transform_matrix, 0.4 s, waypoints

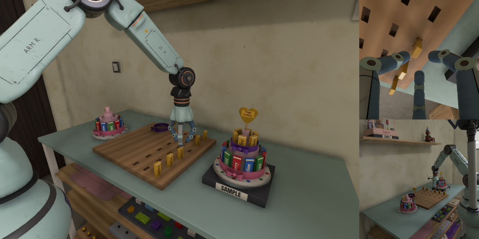R 477 -204 959, 0 1 -100, -6 -100 -1, 34, tips 0 -25 146, 22 12 146, -21 13 146. Base. Camera -73 -555 1286, 79 51 -34, 55 -84 0
matrix: 0.998 -0.059 -0.002 0.477 -0.059 -0.998 0.006 -0.204 -0.002 -0.006 -1.000 0.959; gripper: 0.034; thumb: 0.000 -0.025 0.146; index: 0.022 0.012 0.146; middle: -0.021 0.013 0.146
base: 0.000 0.000 0.000

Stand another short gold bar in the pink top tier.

matrix: 0.999 -0.043 -0.002 0.477 -0.043 -0.999 0.005 -0.204 -0.002 -0.005 -1.000 0.946; gripper: 0.031; thumb: 0.000 -0.023 0.146; index: 0.018 0.010 0.145; middle: -0.018 0.011 0.145
